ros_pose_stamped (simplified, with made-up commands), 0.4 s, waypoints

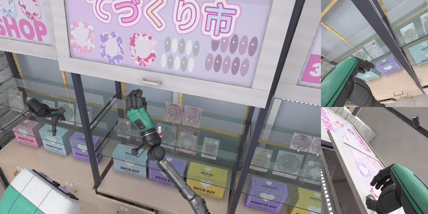R 411 -223 427, 95 -2 32, -22 69 69, 29, tips 15 25 124, 21 69 125, 4 69 125, -12 69 122, -28 72 109. L 579 222 114, 0 0 -100, -100 0 0, 96, tips 15 12 123, 21 -106 124, 4 -106 125, -13 -107 122, -28 -104 102. Camera -388 -349 965, 81 4 -59, 6 -100 1
right_pose: {position: {x: 0.4111, y: -0.2230, z: 0.4269}, orientation: {x: 0.236, y: 0.534, z: 0.312, w: 0.750}}
right_gripper: {position: 0.0292}
right_thumb: {thumb_x: 0.0150, thumb_y: 0.0246, thumb_z: 0.1243}
right_index: {index_x: 0.0210, index_y: 0.0688, index_z: 0.1254}
right_middle: {middle_x: 0.0041, middle_y: 0.0688, middle_z: 0.1254}
right_ring: {ring_x: -0.0124, ring_y: 0.0694, ring_z: 0.1217}
right_little: {little_x: -0.0276, little_y: 0.0717, little_z: 0.1091}
left_pose: {position: {x: 0.5785, y: 0.2215, z: 0.1143}, orientation: {x: 0.708, y: -0.707, z: 0.000, w: 0.001}}
left_gripper: {position: 0.0960}
left_thumb: {thumb_x: 0.0151, thumb_y: 0.0120, thumb_z: 0.1231}
left_index: {index_x: 0.0211, index_y: -0.1056, index_z: 0.1242}
left_middle: {middle_x: 0.0040, middle_y: -0.1062, middle_z: 0.1253}
left_ring: {ring_x: -0.0125, ring_y: -0.1069, ring_z: 0.1215}
left_little: {little_x: -0.0281, little_y: -0.1044, little_z: 0.1022}

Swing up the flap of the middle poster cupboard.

right_pose: {position: {x: 0.3839, y: -0.2519, z: 0.4482}, orientation: {x: 0.359, y: 0.498, z: 0.483, w: 0.624}}
right_gripper: {position: 0.0294}
right_thumb: {thumb_x: 0.0151, thumb_y: 0.0242, thumb_z: 0.1245}
right_index: {index_x: 0.0209, index_y: 0.0691, index_z: 0.1247}
right_little: {little_x: -0.0275, little_y: 0.0715, little_z: 0.1091}
left_pose: {position: {x: 0.5788, y: 0.2216, z: 0.1142}, orientation: {x: 0.708, y: -0.706, z: 0.000, w: 0.001}}
